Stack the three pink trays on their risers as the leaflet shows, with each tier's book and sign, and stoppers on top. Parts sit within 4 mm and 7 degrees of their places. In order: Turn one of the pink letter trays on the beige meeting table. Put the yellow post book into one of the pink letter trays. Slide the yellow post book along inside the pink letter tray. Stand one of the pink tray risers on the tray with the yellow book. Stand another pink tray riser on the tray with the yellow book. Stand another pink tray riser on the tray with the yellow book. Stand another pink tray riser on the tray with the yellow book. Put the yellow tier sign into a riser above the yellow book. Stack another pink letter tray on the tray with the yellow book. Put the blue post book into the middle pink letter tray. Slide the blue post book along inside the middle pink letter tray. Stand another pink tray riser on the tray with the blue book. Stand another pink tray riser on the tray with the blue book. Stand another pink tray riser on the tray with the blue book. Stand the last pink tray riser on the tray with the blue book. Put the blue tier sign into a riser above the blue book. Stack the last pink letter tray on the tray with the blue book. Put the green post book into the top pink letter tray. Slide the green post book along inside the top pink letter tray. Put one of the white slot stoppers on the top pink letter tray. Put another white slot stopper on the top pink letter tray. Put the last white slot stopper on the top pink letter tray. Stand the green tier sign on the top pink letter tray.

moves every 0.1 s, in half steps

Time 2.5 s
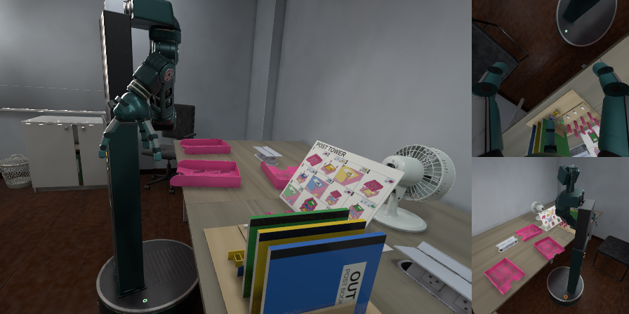C516 R433549421500600500585500553148t500416653i573542653m427542653e436533480

hold
R503508508492504493500t500506500i495497500m505497500
R508522517480512483500t500512500i490494500m510494500
R515540534468524464500t500511500i490494500m510494500
R525556546459540445500t500509500i491495500m509495500
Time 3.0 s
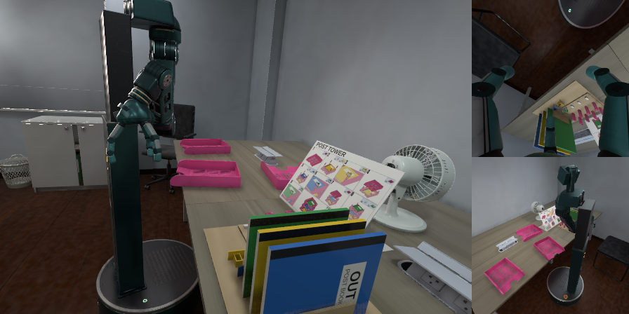C516 R436555425516597483590493543128t500428653i562536653m438536653e434540488

R530560557459554431500t500506500i491495500m509495500
R534556562465562423500t500505500i491495500m509495500
R531544562476568421500t500505500i491495500m509495500
R528536561486572421500t500507500i491495500m509495500
R521530559494576422500t500508500i491495500m509495500
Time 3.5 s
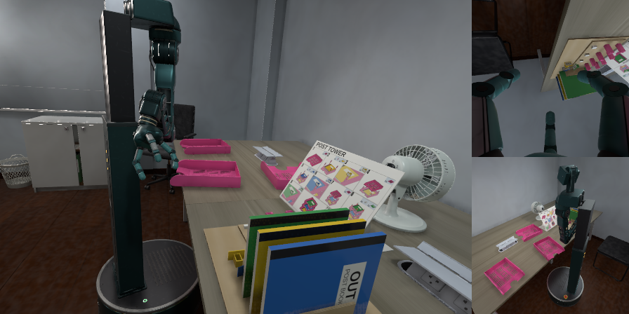C516 R445566439548565441579439498101t500437653i549528653m451528653e425555524

R515526561504578425500t500508500i490494500m510494500
R510522560512580426500t500508500i490494500m510494500
R508522561520582430500t500508500i490494500m510494500
R508524561525580434500t500508500i489494500m511494500
R508526561532578439500t500509500i489494500m511494500
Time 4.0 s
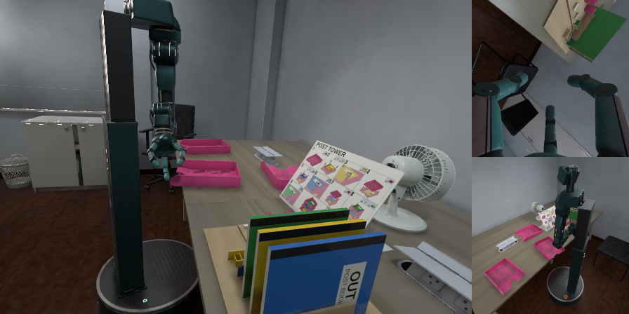C516 R448572454530549418511413452070t500450653i534520653m466520653e420554550

R510528560537576445500t500512500i489494500m511494500
R515528561540574450500t500512500i495497500m505497500
R521528564543574453500t500513500i495497500m505497500
R525528566546572458500i498499499m502499499
R529528569550572460500t500508498i488493496m513493496
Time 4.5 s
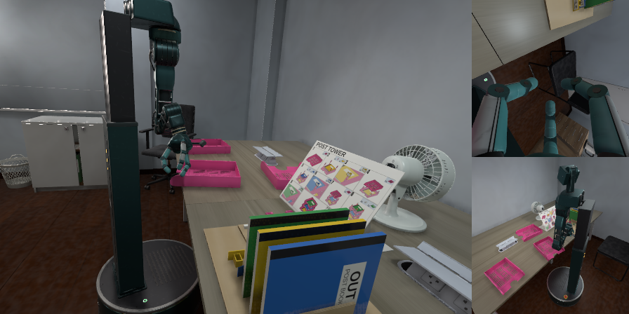C516 R452579471503571430442444441044t500468653i525515652m475515652e414553557

R533526571554572462500t500503500i499499500m501499500
R537524577558574464500t500505499i496497499m504497499
R541522582563574468500t500502501i504503502m495503502
R542520586569576469500t500501500i503502501m497502501
R542516586570578470500
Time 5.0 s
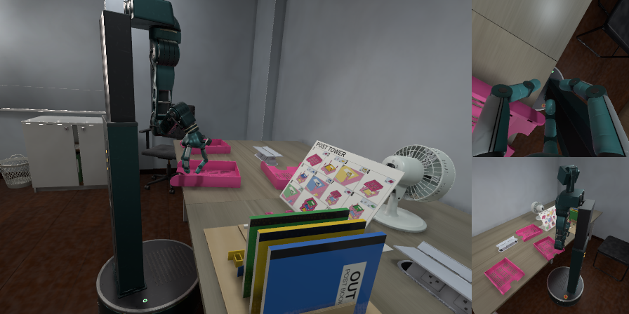C516 R462586493496598478403491478038t500472652i523514652m476514652e412553552

R539514583571576472500
R535514577570574473500
R528518564565566477500
R521520552553554481500
R515524536535534487500
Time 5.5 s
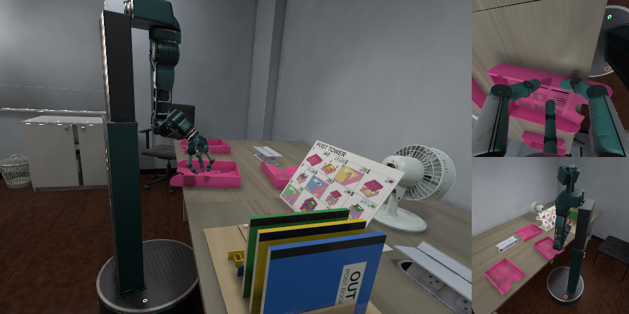C516 R470590511519594529407508535039t500472652i524514653m476514653e412553556

R511528524517516492500
R507526512
hold
hold
hold
hold
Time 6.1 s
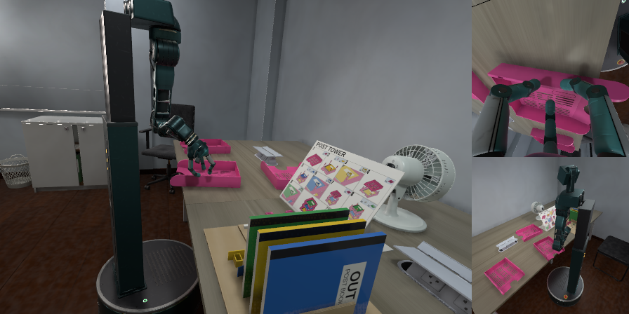C516 R471594513522592532408508539039t500472652i524514653m476514653e410552558

R505514504t500503500i498499500m502499500
R508528507t500505498i493496497m507496497
R510536510t500502500i498499500m502499500
R508536511t500504499i494496498m506496498
R510536513t500510497i488493495m512493495
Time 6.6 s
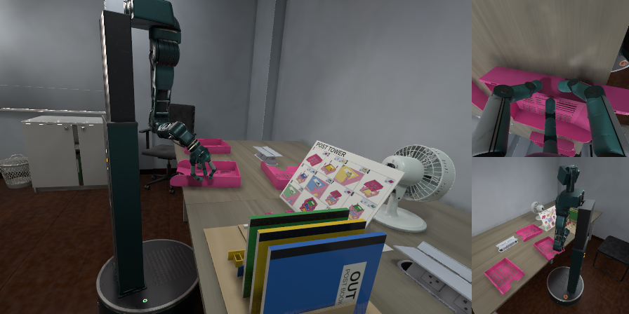C516 R473601515522592532408508539028t500477651i519511651m481511651e408551558

R508534511t500499501i502501501m498501501
R507532510m495503502
R504526509i509505504m491505504
R504516505m496502501
hold
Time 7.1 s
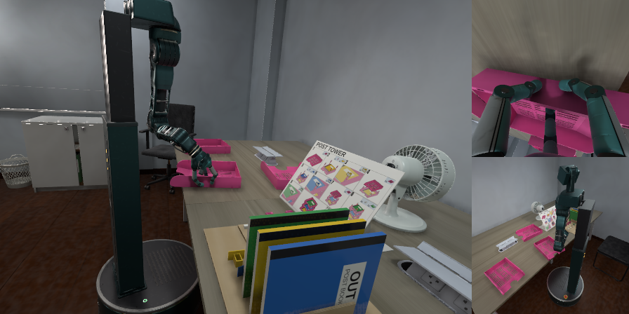C516 R475608517522592532408508539035t500475653i522513653m477513653e406551558

Rm501499500
hold
Rt500503500i497498500m503499500
Rt500505500i495497500m505497500
Rt500505500m505497500
Rt500506500i494497500m505497500
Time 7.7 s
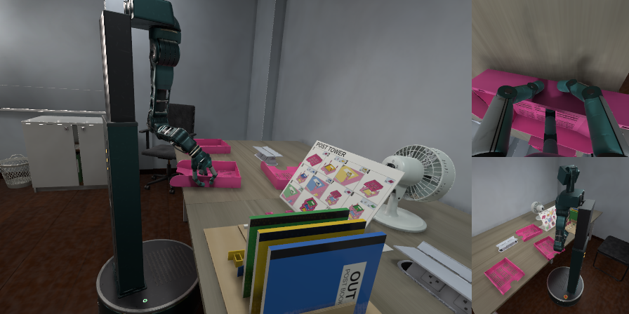C516 R475608517522592532408508539025t500479653i519511653m482510653e406551558

Rt500506500i494497500m505497500
Rt500506499i494497499m505497499
Rt500506499i494496499m501499499
Rt500506500i493496499
Rt500505500
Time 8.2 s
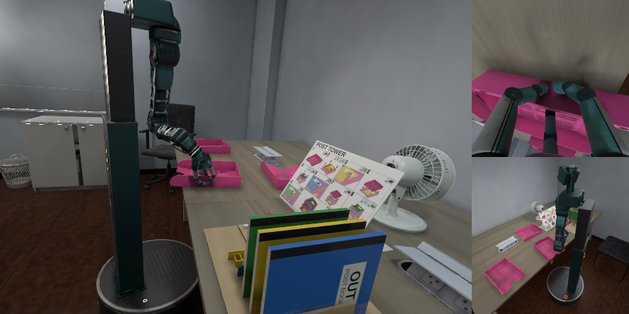C516 R475608517522592532408508539015t500487653i512507654m483510653e406551558

Rt500506500i494496499m502499499
Rt500506499i494496499
Rt500507499i494496499
Rt500506497i492495495m509495496
Rt500515491i480488485m523487487
Rt500524483i470483473m534480475
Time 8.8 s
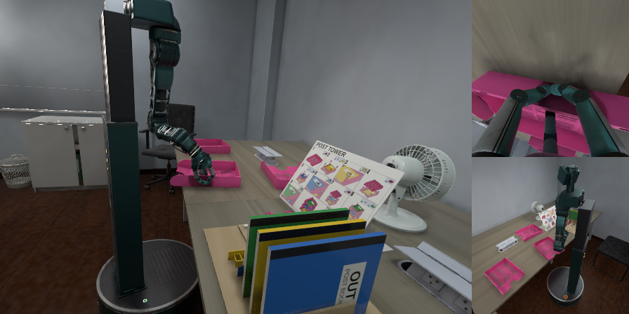C516 R475608517522592532408508539007t500494652i507504653m482511654e406551558

Rt500525482i468481470m537479471
Rm537479471
hold
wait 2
R500486500
R500470500
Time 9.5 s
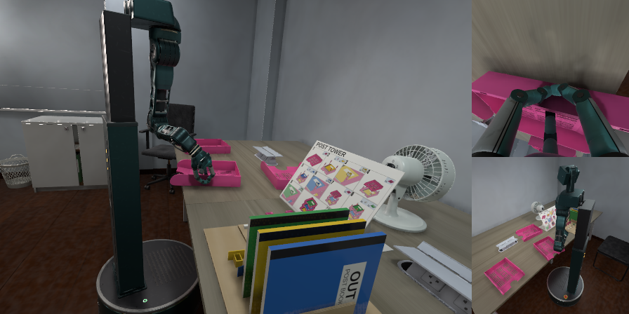C516 R475606517522593531408509539005t500496650i507504652m482510653e406551558

R500452500
R500440500
R500434500
R500434500
R500446500
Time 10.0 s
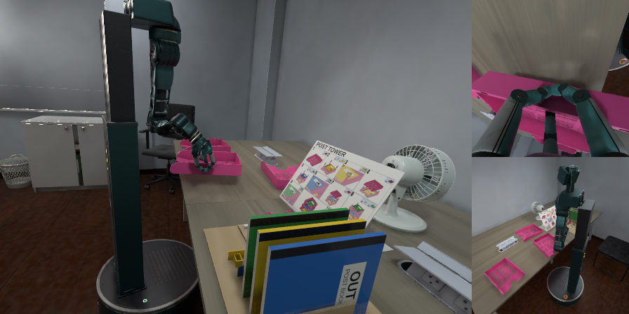C516 R475591517522593530408509539005t500496650i507504652m482510653e406551558

R500462500
R500480500503498500500
hold
hold
hold
hold
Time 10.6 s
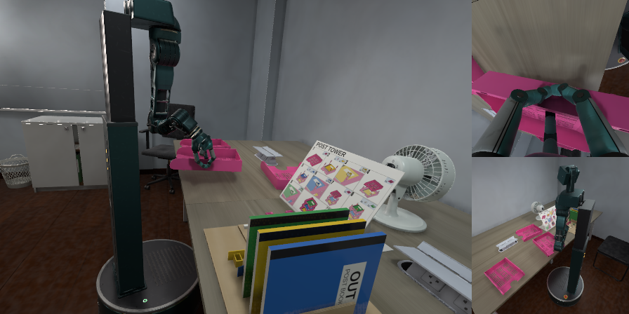C516 R475587517521593531408509538005t500496650i507504652m482510653e407551557

R508500504503492500500
R516502511504482499500
R525504516504470499500
R531506522503462500500
R539506526503456500500
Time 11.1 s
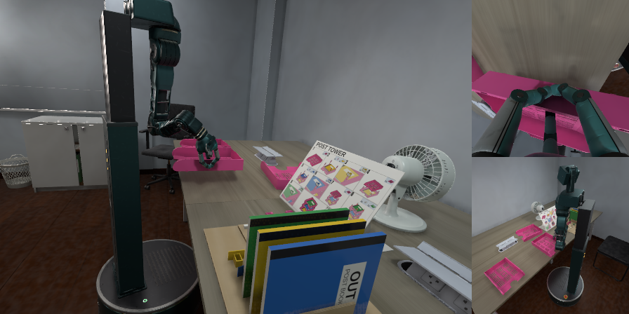C516 R479589520515592535402508520005t500496650i507504652m482510653e410553550

R543508531503452500500
R545508531503450500500
R545508531503450500500
R545506531503452500500
R545506534503452500500
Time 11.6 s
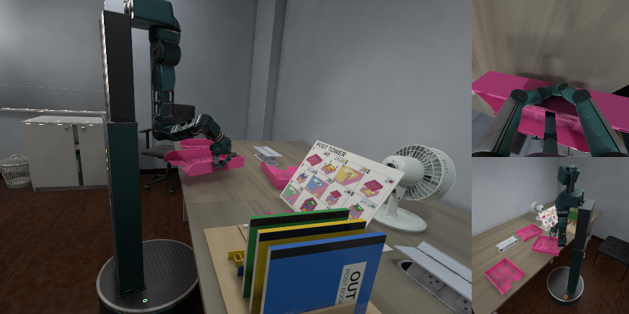C516 R490591528498592538403508477005t500496650i507504652m482510653e421555538

R545506534504450499500
R545508534504450499500
R545508534503452500500
R545506534501452502500
R545506534503450500500
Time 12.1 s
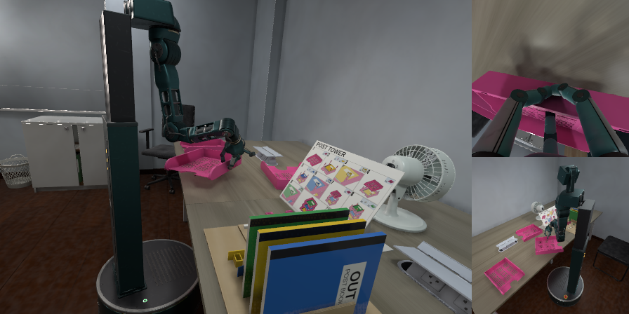C516 R501593537482592534422508438005t500496650i507504652m482510653e438554530

R543506535503450500500
R543506535503452500500
R542506533501454502500
R536506528501460502500
R528510524500466500500
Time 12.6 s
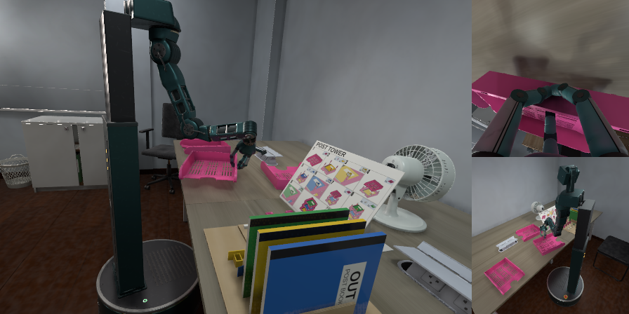C516 R512595545469592525455509411005t500496650i507504652m482510653e457548529

R520518517500474500500
R514526512501482502500
R506530505
R501528502
R500516500498500501500
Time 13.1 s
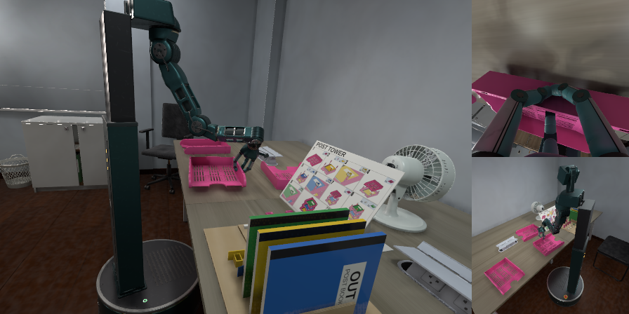C516 R515602548467592521467509406005t500496650i507504652m482510653e463545530

hold
hold
hold
hold
R500500497498500504500
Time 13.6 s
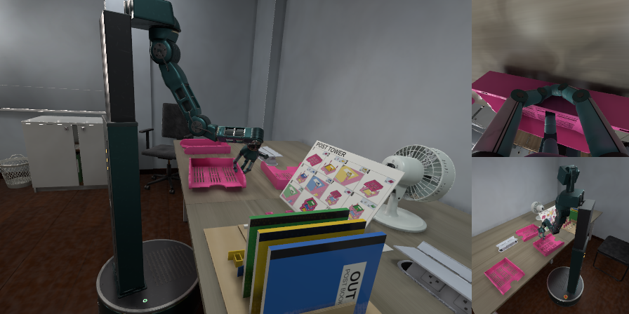C516 R515603548467592520468509406005t500496650i507504652m482510653e463545530

R500504497499500506500
R502508499
R500508500501502504500
R500508500
R500508500500500503500
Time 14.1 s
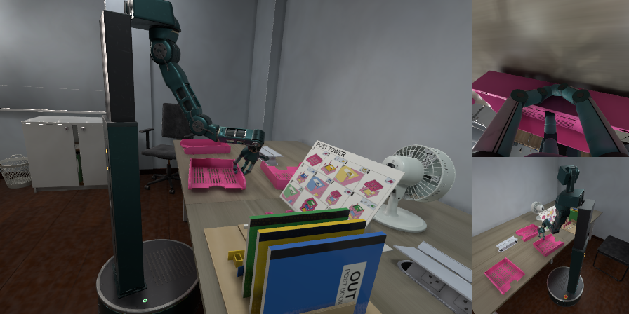C516 R515605548465591520467508406005t500496650i507504652m482510653e465544530

R500508500
R500508500
R500508500
R500510500
R500508500
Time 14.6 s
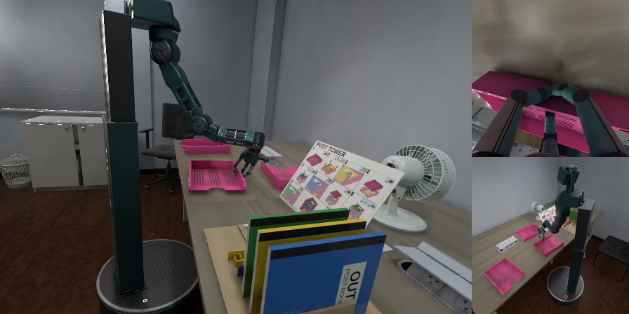C516 R515608548465591520467508406005t500496650i507504652m482510653e465544529

hold
hold
hold
R500504500500500500500t500487502i501501498m501499498
Rt500486502i508505500m492505499
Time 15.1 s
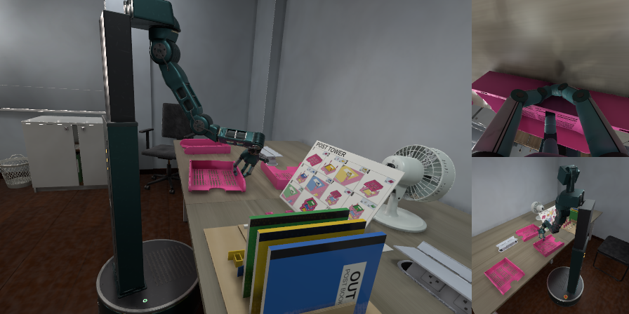C516 R515608548465591520467508406006t500495650i507504652m482511653e465544529

hold
R500500500i509505501m491505499
Ri507504501m497502500
Ri503502501m501499500
Ri500500501
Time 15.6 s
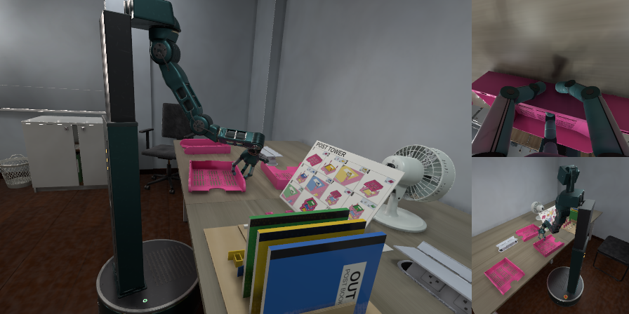C516 R515608548465591520467508406028t500482652i517510652m474515652e465544529

hold
Rm502499500
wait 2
R501480494t500491500i507504500
R502458489t500487500i511506500m497502500
R502440483
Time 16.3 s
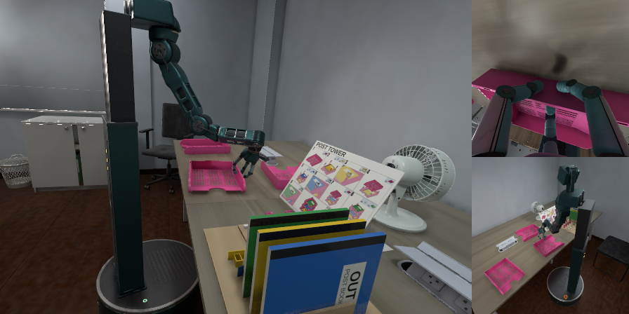C516 R515604547465592520467508406035t500475652i521512652m476514652e465544529

R505436486500498497500
R514432502502488483500
R525432524506476468500
R539430553512460446500
R552428576519448428500
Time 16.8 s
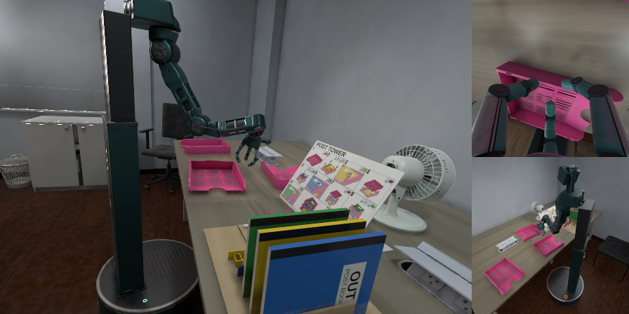C516 R521587550483597520485517403045t500469652i526515653m473515652e463545530

R558424589525440419500
R561424589526440418500
R563426588528442417500
R564428587532442419500
R564430587535442419500
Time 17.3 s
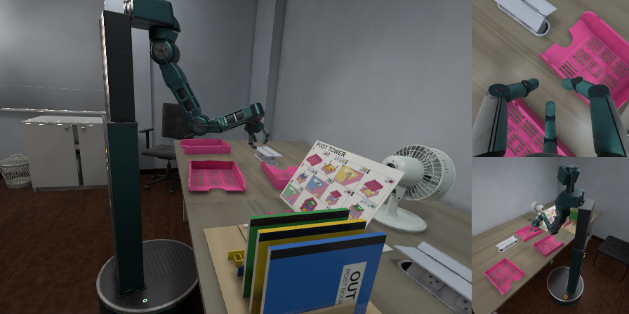C516 R538568573534582546551525418045t500469652i526515653m473515652e464545534

R564430587536444421500
R559436579533450428500
R553444568529456439500
R539458553523466453500
R527470537516476468500
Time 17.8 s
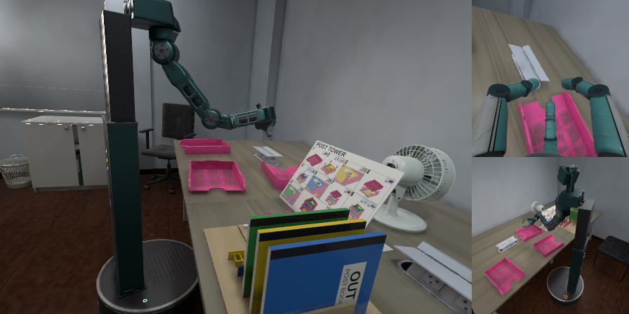C516 R552551593544540580588500452045t500469652i527515653m473515652e477536537

R514484519508488484500
R505492506502496493500
hold
hold
R500502500
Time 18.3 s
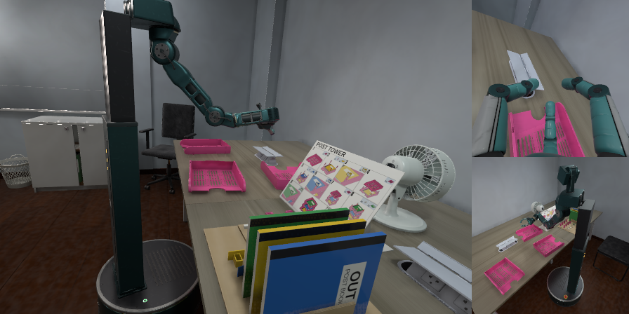C516 R554549595542534584590495457045t500469652i527515653m473515652e480534537

B496500500
B488500500
B478500500
B469500500
B461500500
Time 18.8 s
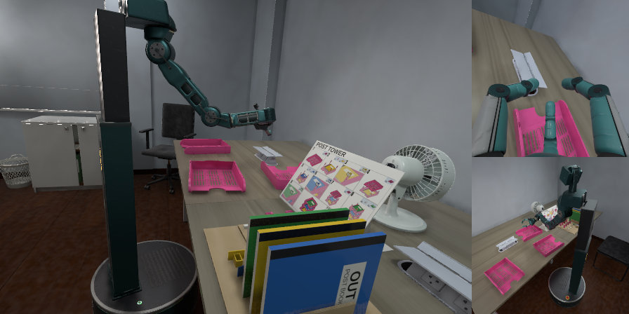C516 R548550591542534584590495457045t500469652i527515653m473515652e473534533

B453500500
B446500500
B440500499
B435500499
B430500499
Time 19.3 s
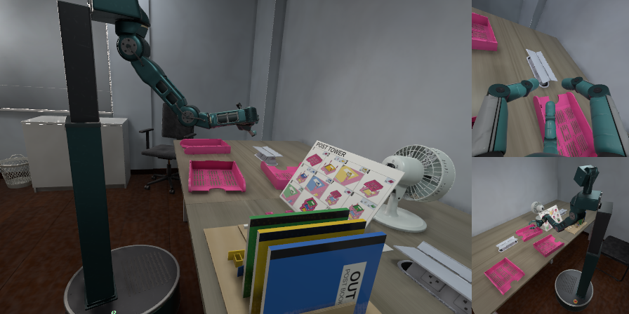C516 R524550576542534584590495457045t500469652i527515653m473515652e450534518

B427500500
B426500500
B426500500
B426500500
B427500500
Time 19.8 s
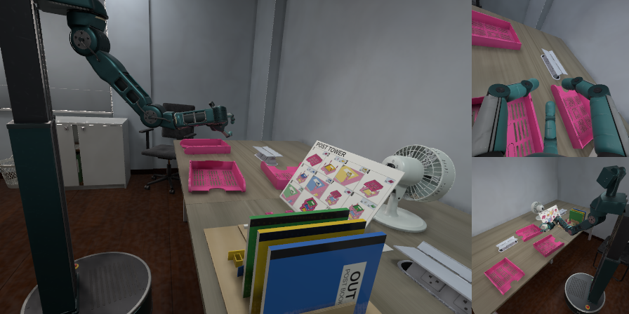C516 R492549556542534584590495457045t500469652i527515653m473515652e418534499

B430500499
B435500499
B440500499
B445500500
B452500500
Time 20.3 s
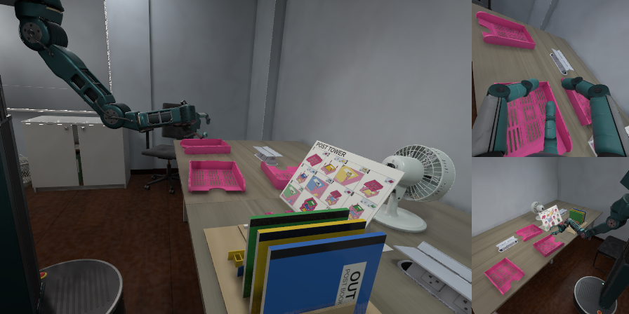C516 R464549538543534584590495456045t500469652i527515653m473515652e390534481

B461500500
B469500500
B478500500
B487500500
B495500498
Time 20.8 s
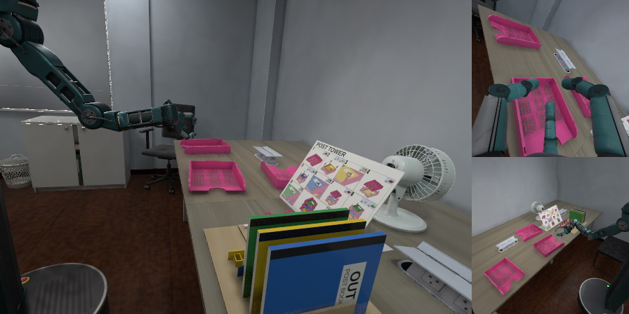C516 R451549531543534584590495456045t500469652i527515653m473515652e377534474

B500500493
B501500484
B500500473
R499498496 B500500462
B500500453
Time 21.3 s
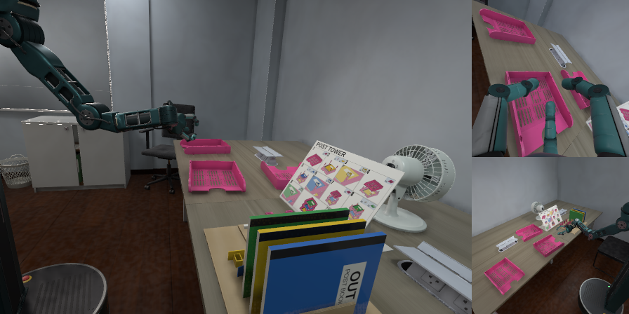C516 R456549521548534581587495450045t500469652i527515653m473515652e378534468

B500500445
R502502499 B500500437
B500500430
B500500425
B500500421
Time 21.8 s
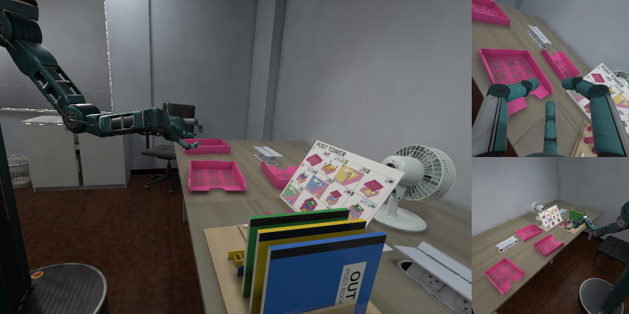C516 R465549484565534568573495432045t500469652i527515653m473515652e377534451

R499498498 B500500417
B500500414
B500500413
R500500500 B500500414
B500500415
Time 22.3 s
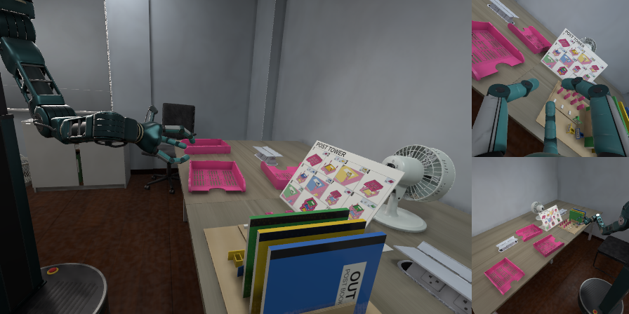C516 R465549435582534545550495413045t500469652i527515653m473515652e371534429

B500500418
B500500422
B500500428
B500500434
R501500502 B500500442
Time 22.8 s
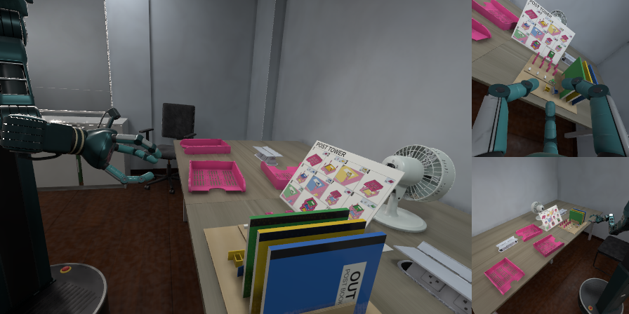C516 R451549392591534522525495403045t500469652i527515653m473515652e360534412

B500500450
B500500459
R501500502 B500500468
R502500503 B500500478
B500500489
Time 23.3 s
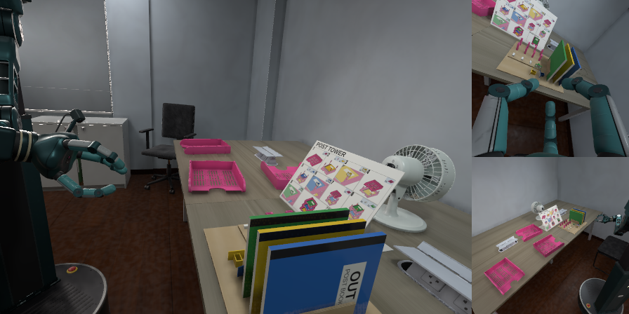C516 R441549373594534509511495401045t500469652i527515653m473515652e352534405

R501500504 B503500497
B513500500
B526500501
B539500501
B550500501
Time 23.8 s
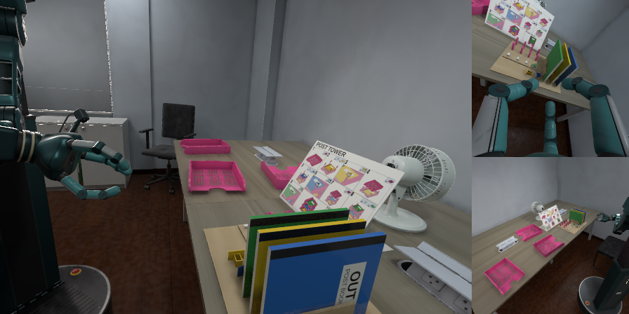C516 R447549369594534508511495401045t500469652i527515653m473515652e360534401

B559500500
B565500500
R502500499 B568500500
B568500501
B565500501
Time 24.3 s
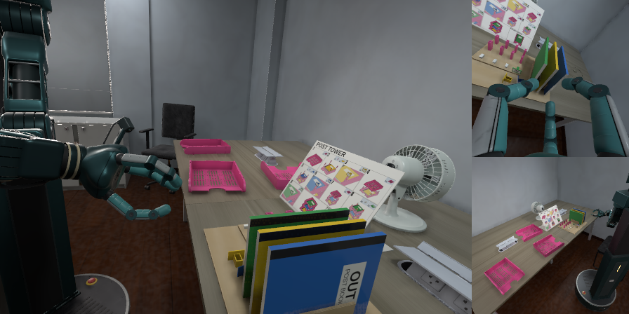C516 R478549354594534508511495401045t500469652i527515653m473515652e389534387

B559500500
B551500500
B540500500
B527500500
B513500500
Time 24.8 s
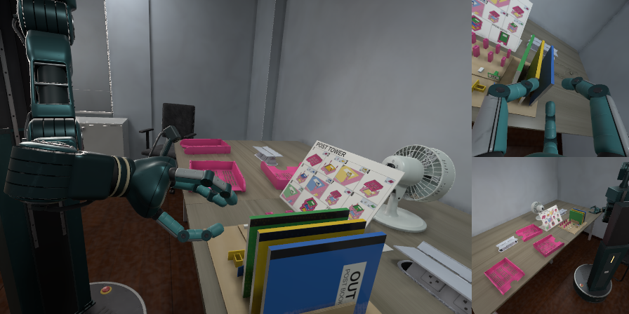C516 R500550343594534509511496401045t500469652i527515653m473515652e411534376

hold
hold
hold
hold
hold
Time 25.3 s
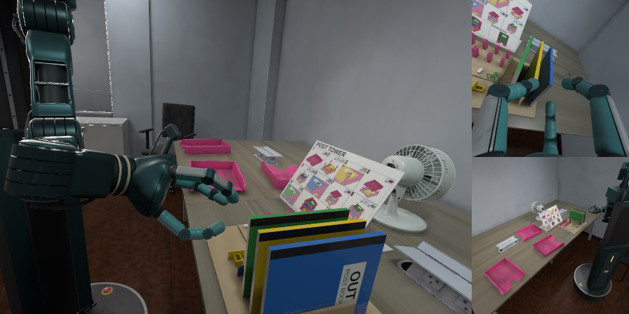C516 R499549343594534509511495401045t500469652i527515653m473515652e412534376

R510500510500496500500
R515498524500492500500
R522498526500492500500
R523504520
R518504511500498500500
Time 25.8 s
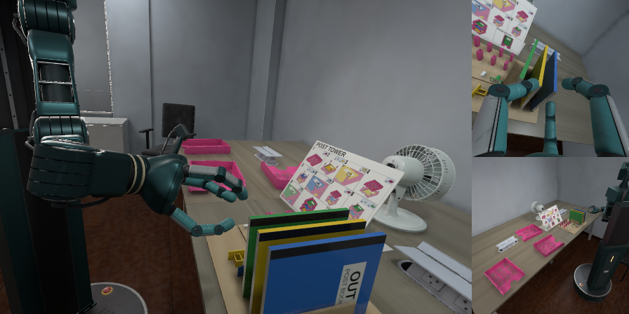C516 R504549348593534513515495401045t500469652i527515653m473515652e414533376

hold
hold
hold
hold
hold
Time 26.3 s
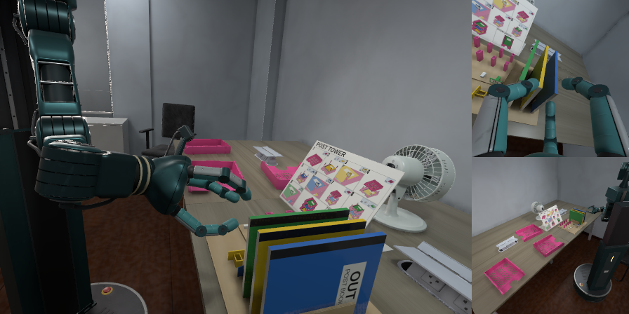C516 R505550348593534513515495401045t500469652i527515653m473515652e415533376

R500504500
R500516500e500516500
R500534500e500534500
R500548500e500546500
R500556500e500546500
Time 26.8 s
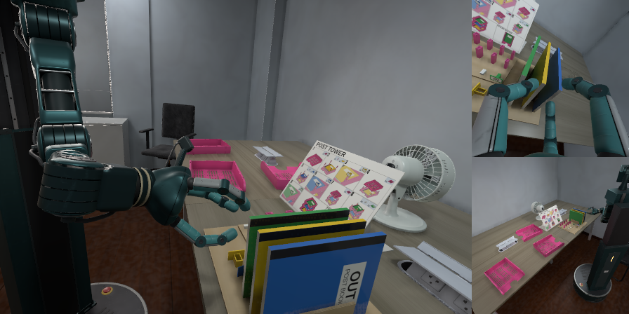C516 R505556348593534513515496401045t500469652i527515653m473515652e415538377

R500552500e500544500
R500546500e500542500
R500538500e502542499
R500536500e502542499
R500528500e502542499
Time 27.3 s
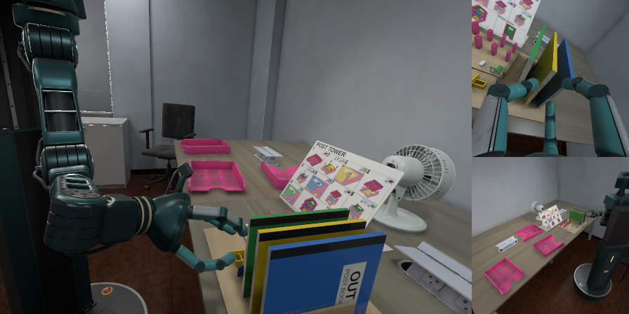C516 R505568348593534513515496401045t500469652i527515653m473515652e415549377

hold
hold
hold
hold
hold
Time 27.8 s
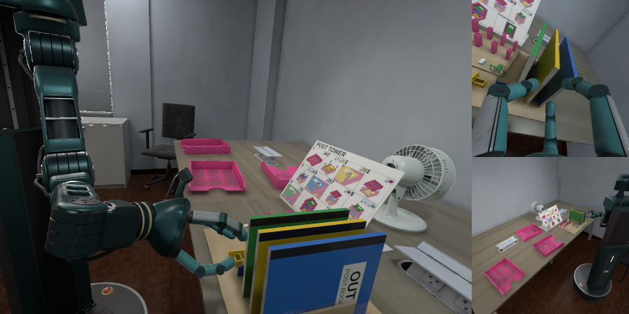C516 R505569348593534513515495401045t500469652i527515653m473515652e415552376

Rt500512500i510506500m490506500
Rt500513500
hold
hold
hold
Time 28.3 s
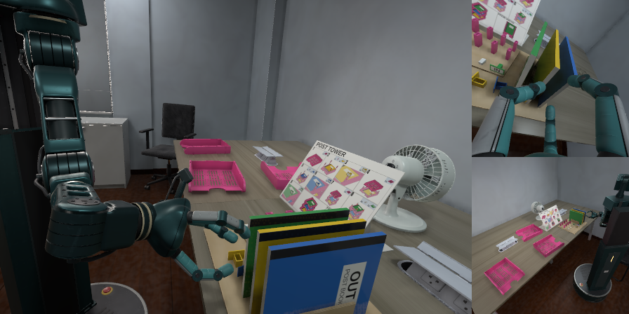C516 R505569348593534513515495401052t500482652i536521653m463521652e415552376

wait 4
R515506506
R531512512
R542516516
R544518515
R544518515
